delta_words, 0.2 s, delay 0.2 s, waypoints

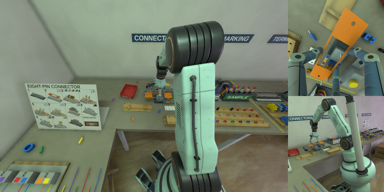R 110 514 538, 0 100 -1, 2 1 100, 71, tips 0 -46 147, 36 22 146, -36 21 146. Base. Head -45 45. Camera 609, 0 71 71, 100 0 0

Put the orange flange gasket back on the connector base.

R right 87 down 3 away 32 ccw 1 tipright 1 close 15t500508499i498495500m503495499 B500500501
